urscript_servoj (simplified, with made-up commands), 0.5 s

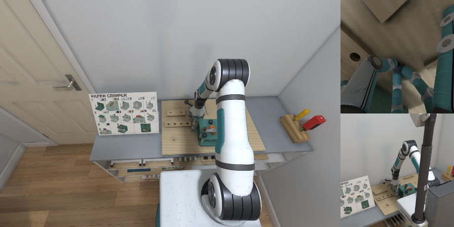R joints 3 53 97 0 30 90, 602 -31 30, 0 0 -100, -5 -100 0, 12, tips 0 -13 146, 103 -33 138, 9 12 146, -8 12 146, -102 -33 139. Torso joints 768. Base. Camera 17 183 905, 59 -3 -81, -5 -100 0
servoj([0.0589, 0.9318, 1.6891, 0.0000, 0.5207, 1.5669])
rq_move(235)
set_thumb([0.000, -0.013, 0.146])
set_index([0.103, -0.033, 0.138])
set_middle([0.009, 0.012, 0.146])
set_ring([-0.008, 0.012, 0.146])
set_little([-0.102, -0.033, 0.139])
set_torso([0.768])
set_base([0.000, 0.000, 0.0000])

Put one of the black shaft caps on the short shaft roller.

servoj([0.0585, 0.8068, 1.7381, 0.0001, 0.5963, 1.5674])
rq_move(254)
set_thumb([0.000, 0.004, 0.136])
set_index([0.094, -0.031, 0.143])
set_middle([-0.001, -0.001, 0.137])
set_ring([0.001, -0.001, 0.136])
set_little([-0.093, -0.030, 0.143])
